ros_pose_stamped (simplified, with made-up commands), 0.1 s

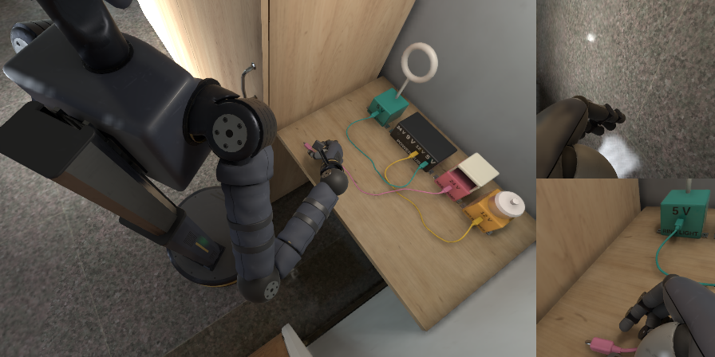R 321 -329 875, 27 64 -72, 92 -40 0, 13, tips 15 27 124, 15 67 126, 6 44 74, -10 41 66, -22 39 60. L 118 276 640, -63 11 -77, -56 -76 35, 96, tips 15 12 123, 21 -106 124, 4 -106 125, -13 -107 122, -28 -104 102. Base. Camera -152 -387 1648, 36 18 -92, 44 -90 0
right_pose: {position: {x: 0.3214, y: -0.3287, z: 0.8752}, orientation: {x: -0.776, y: -0.508, z: -0.312, w: 0.206}}
right_gripper: {position: 0.0134}
right_thumb: {thumb_x: 0.0150, thumb_y: 0.0268, thumb_z: 0.1242}
right_index: {index_x: 0.0150, index_y: 0.0667, index_z: 0.1255}
right_middle: {middle_x: 0.0064, middle_y: 0.0438, middle_z: 0.0742}
right_ring: {ring_x: -0.0098, ring_y: 0.0405, ring_z: 0.0660}
right_little: {little_x: -0.0215, little_y: 0.0387, little_z: 0.0600}
left_pose: {position: {x: 0.1182, y: 0.2761, z: 0.6401}, orientation: {x: 0.877, y: -0.343, z: -0.330, w: 0.068}}
left_gripper: {position: 0.0960}
left_thumb: {thumb_x: 0.0151, thumb_y: 0.0120, thumb_z: 0.1231}
left_index: {index_x: 0.0211, index_y: -0.1057, index_z: 0.1242}
left_middle: {middle_x: 0.0040, middle_y: -0.1062, middle_z: 0.1253}
left_ring: {ring_x: -0.0126, ring_y: -0.1069, ring_z: 0.1215}
left_little: {little_x: -0.0281, little_y: -0.1044, little_z: 0.1022}
base: {forward: 0.0000, left: 0.0000, turn_left: 0.000}

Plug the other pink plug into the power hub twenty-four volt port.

right_pose: {position: {x: 0.3210, y: -0.3290, z: 0.8752}, orientation: {x: -0.776, y: -0.507, z: -0.312, w: 0.207}}
right_gripper: {position: 0.0136}
right_thumb: {thumb_x: 0.0152, thumb_y: 0.0268, thumb_z: 0.1242}
right_index: {index_x: 0.0156, index_y: 0.0664, index_z: 0.1255}
right_middle: {middle_x: 0.0062, middle_y: 0.0439, middle_z: 0.0740}
right_ring: {ring_x: -0.0097, ring_y: 0.0405, ring_z: 0.0655}
right_little: {little_x: -0.0213, little_y: 0.0386, little_z: 0.0601}
left_pose: {position: {x: 0.1181, y: 0.2761, z: 0.6401}, orientation: {x: 0.877, y: -0.343, z: -0.330, w: 0.068}}
base: {forward: -0.0001, left: 0.0000, turn_left: 0.000}
